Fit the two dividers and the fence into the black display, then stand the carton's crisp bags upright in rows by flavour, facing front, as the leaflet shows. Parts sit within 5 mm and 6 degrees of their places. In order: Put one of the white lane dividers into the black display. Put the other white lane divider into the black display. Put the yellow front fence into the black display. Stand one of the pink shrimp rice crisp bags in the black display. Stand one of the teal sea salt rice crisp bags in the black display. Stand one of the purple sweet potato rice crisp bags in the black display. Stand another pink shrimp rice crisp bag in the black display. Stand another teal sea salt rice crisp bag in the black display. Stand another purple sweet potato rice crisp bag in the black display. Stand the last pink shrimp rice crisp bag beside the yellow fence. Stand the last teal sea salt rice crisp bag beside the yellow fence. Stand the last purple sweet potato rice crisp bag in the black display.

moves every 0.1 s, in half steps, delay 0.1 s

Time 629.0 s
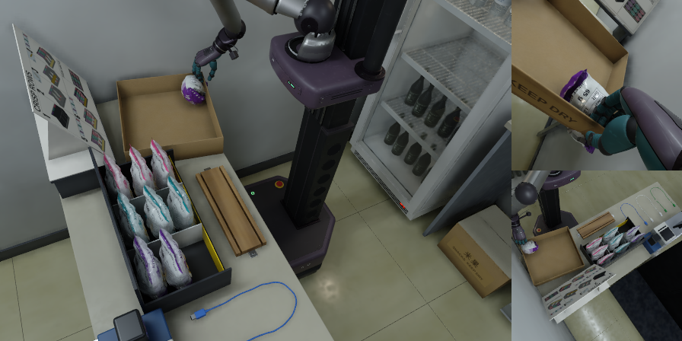C550 R470747566498600506404500473014t515533624i521562626m504561625r488562622l472564609e473621535

Rt500503500r500495500l500494500
Rt500505500r500500499l500494500
Rr500500499l500494500
Rt500504500l501494500
Rt500505500l501494500
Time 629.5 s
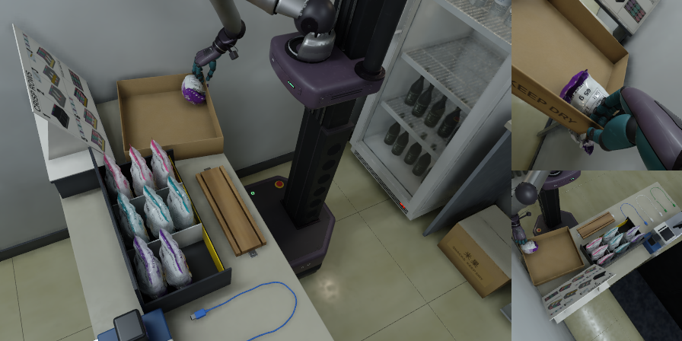C550 R470747566498600506404500473007t515539625i521561626m504561625r487561622l472555610e473621535

Rt500505500
Rt499505500
Rt500504500
Rt500506497i500494498m500499500l500509500
Rt502520491i499485495m500493498r500497499l500507500
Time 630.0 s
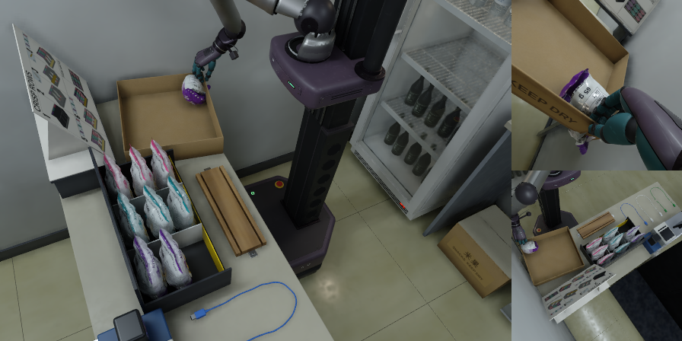C550 R470747566498600506404500473002t515544625i521561626m504562625r487561622l473549610e473621535

Rt504532483i499479492m500490496r501496498
Rt504534482i499479492m500490497r501495498
hold
Rr500497499
Rm501488495r500498500
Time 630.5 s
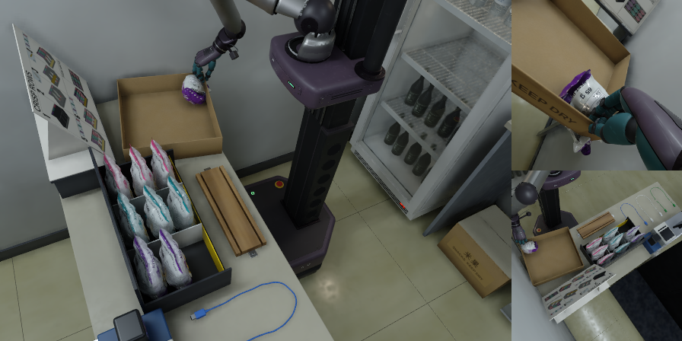C550 R470747566498600506404500473000t515545625i523558625m503562626r488558620l473556610e473621535

hold
hold
Rr500497499
hold
hold
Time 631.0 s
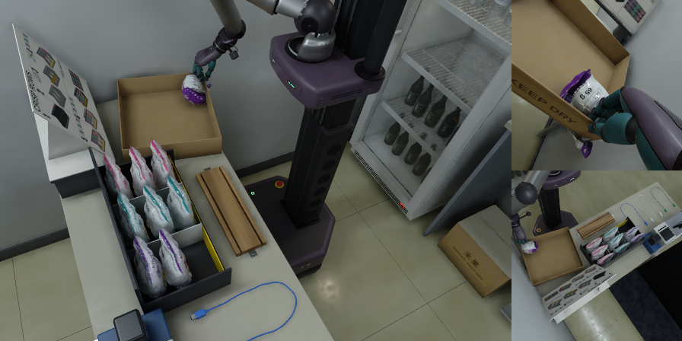C550 R470747566498600506404500473000t516546625i524558626m504559625r488559621l473556610e473621535

hold
hold
hold
hold
hold
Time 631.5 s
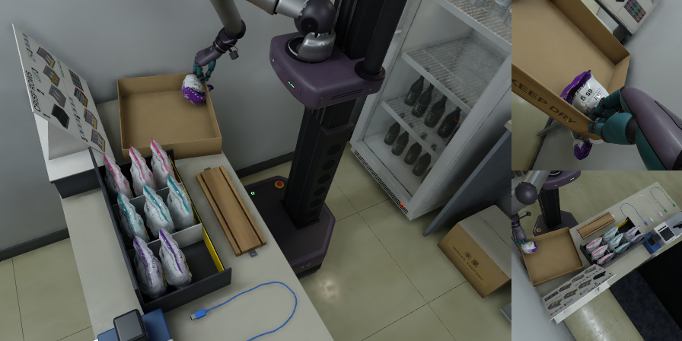C550 R470747566498600506404500473000t516546625i524558626m504559625r487559621l473556610e473621535

hold
hold
hold
hold
hold
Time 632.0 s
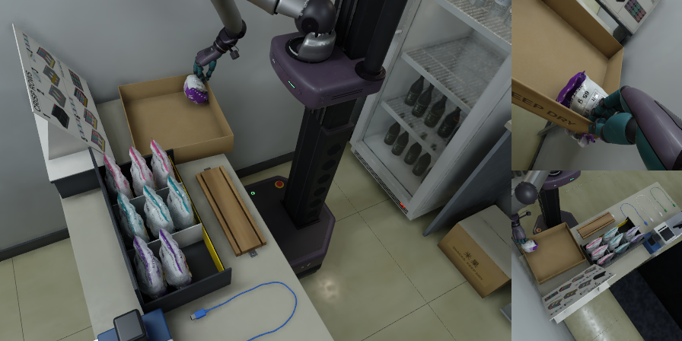C550 R471747566498600506404500473000t514545625i524556625m504559625r487561622l473556610e473621535

hold
hold
hold
hold
hold
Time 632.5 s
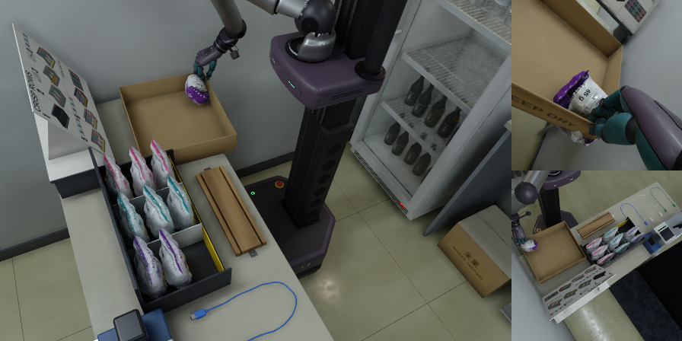C550 R471747567498600507404500473000t513544625i523556625m504558624r487559621l473556610e473621535

hold
hold
hold
R502498500502500500500
hold
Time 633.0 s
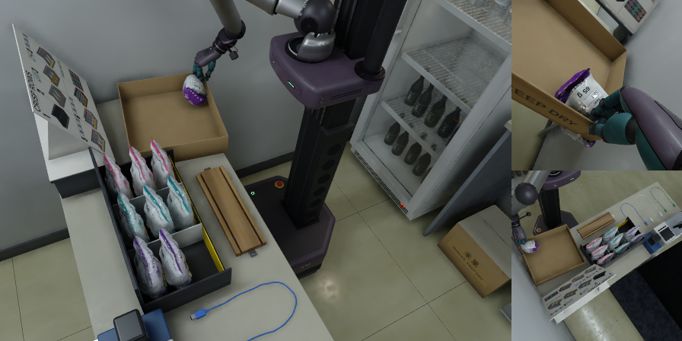C550 R470748566498600506404500473000t513544625i524556625m504559625r488558621l473556610e473622535

hold
hold
hold
hold
hold
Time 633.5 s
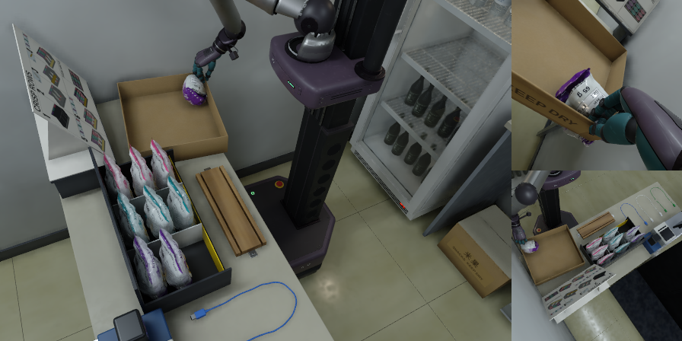C550 R470748566498600507404500473000t513544625i524556625m504559625r488558621l473556610e473622535

hold
hold
hold
hold
hold
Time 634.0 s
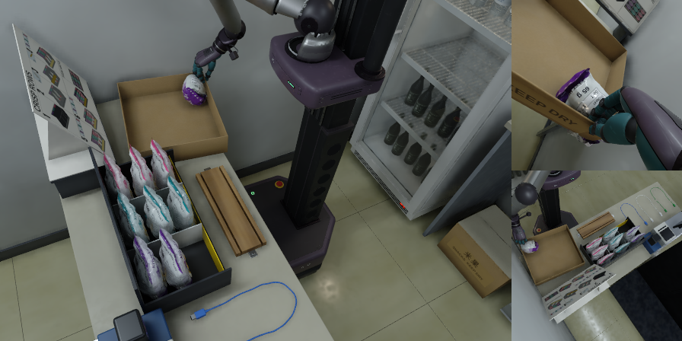C550 R470748566498600507404500473000t514544625i524556625m504559625r488558621l473556610e473622535

hold
hold
hold
hold
hold
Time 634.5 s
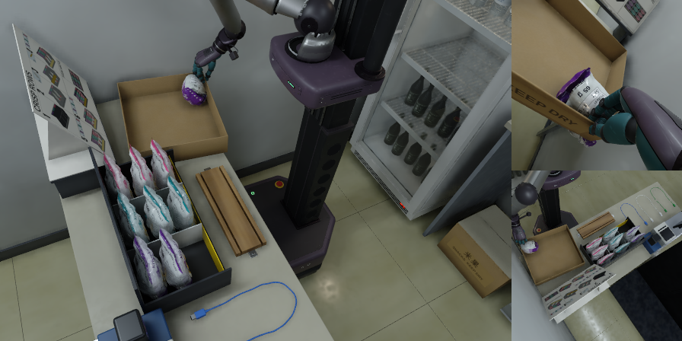C550 R470748566498600507404500473000t514544625i524556625m504559625r488558621l473556610e473622535

hold
hold
hold
hold
hold
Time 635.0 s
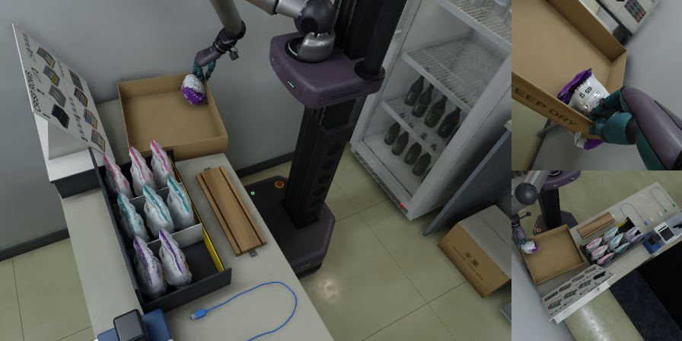C550 R470748566498600507404500473000t514544625i524556625m504559625r487559621l473556610e473622535

hold
hold
hold
hold
hold
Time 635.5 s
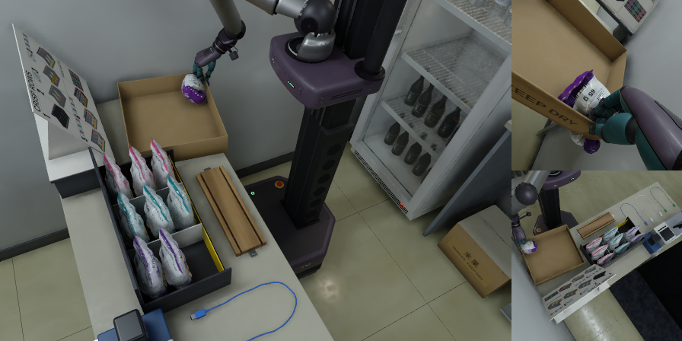C550 R470748566498600507404500473000t514544625i524556625m504558624r487559621l473556610e473622535

hold
hold
hold
hold
hold
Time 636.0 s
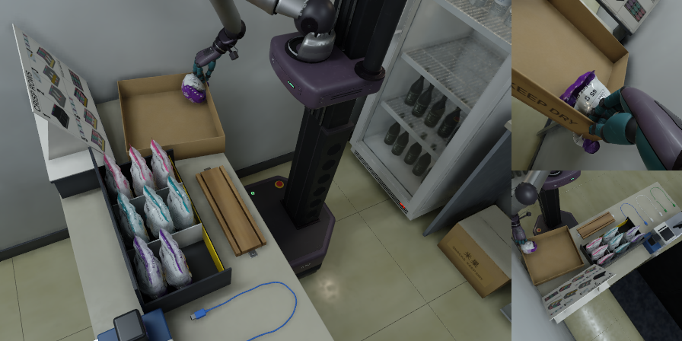C550 R470748566498600507404500473000t514544625i524557625m504558624r487558621l473556610e473622535

hold
hold
hold
hold
hold
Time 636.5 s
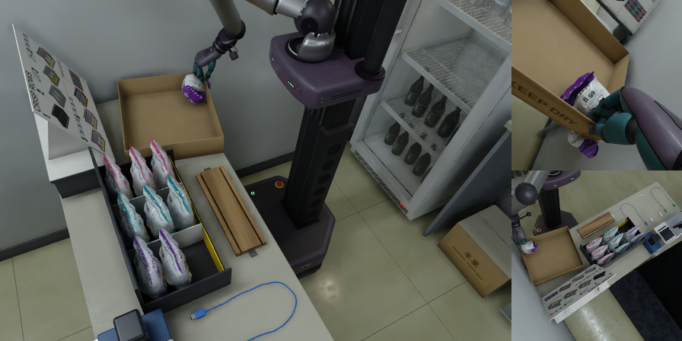C550 R470748566498600507404500473000t514544625i524557625m504558624r487559621l473556610e473622535

R496496501500496500500
R487496506500494500500
R480496507500492500500
R478496508500492500500
R479496506500492500500
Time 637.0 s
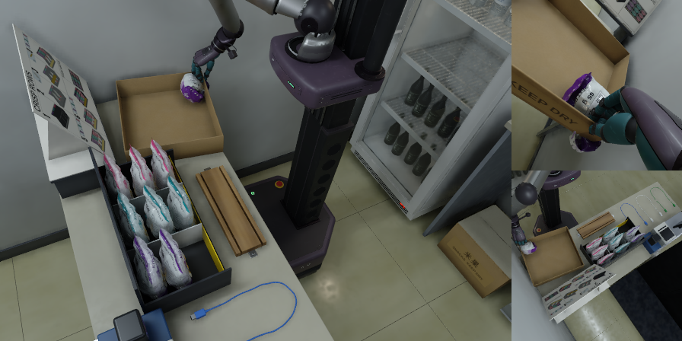C550 R468748567498600506404500471000t514544625i524557625m504558624r487558621l473556610e473622535

R477496506500492500500
R479496506502492500500
R479496506502492500500
hold
R496498501500496500500
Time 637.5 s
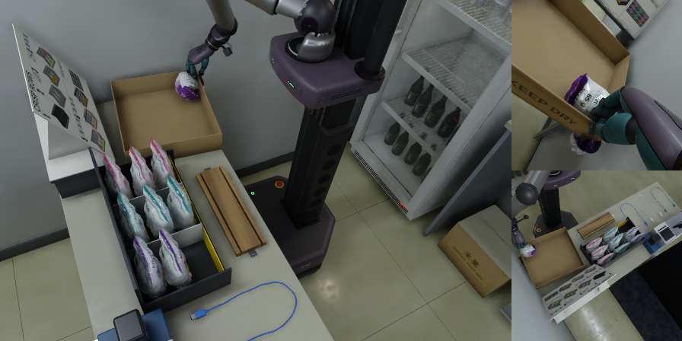C550 R463747568498600506406500466000t514544625i524557625m504558624r487558621l473556610e472622534

R500500500
hold
hold
hold
hold
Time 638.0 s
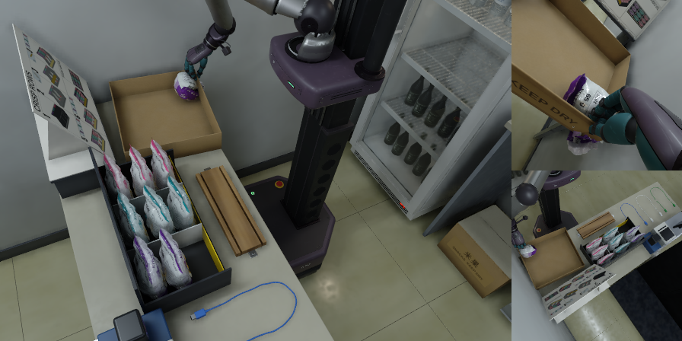C550 R462747569498600506407500464000t514544625i524557625m504558624r487558621l473556610e472622534

hold
hold
hold
hold
hold
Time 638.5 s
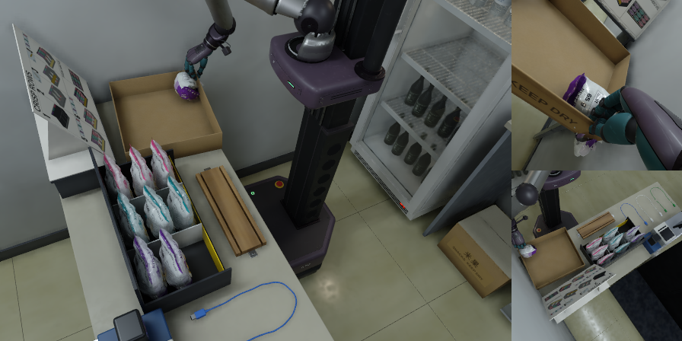C550 R462747569498600506407500464000t514544625i524557625m504558624r487558621l473556610e472622534

hold
hold
hold
R506498501r501497499
R508498501t504527487i497487494m500496498r500498499l499502500
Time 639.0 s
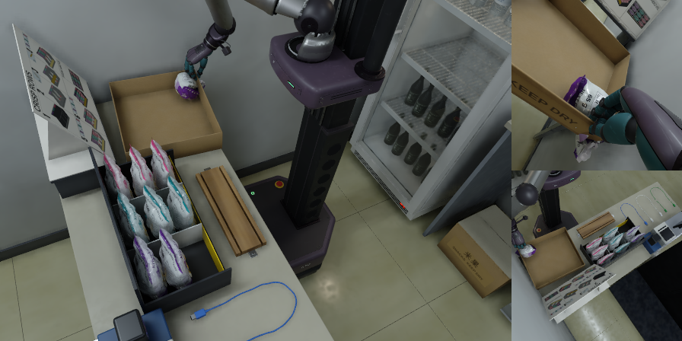C550 R462747569498600506407500464000t514544625i524557625m504558624r487558621l473556610e472622534

Rt502506496i497496498m500501500r500502500l499506500
R506496499t501492499i499501500m500502501l500506500
R504484499t501484500i499506500m500506501r500506501l500508500
R504470499t501487500i499504500m500503501r500503501l500504500
R502460500t500489500i499506500m500504500r500504500l500505500
